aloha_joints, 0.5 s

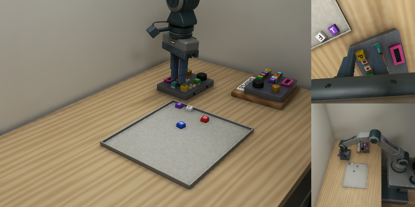R joints 5 45 -3 82 3 52 -79, 652 -69 886, 0 1 -100, 94 -34 0, 27. Torso joints 501. Base. Camera 81 780 1318, 54 -71 -45, -79 -62 2
[0.091, 0.788, -0.044, 1.439, 0.048, 0.916, -1.377, 0.24, 0.501, 0.000, 0.000, 0.000]

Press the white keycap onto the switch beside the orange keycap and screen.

[-0.008, 0.714, -0.140, 1.591, 0.132, 0.846, -1.038, 0.24, 0.501, 0.000, 0.000, 0.000]
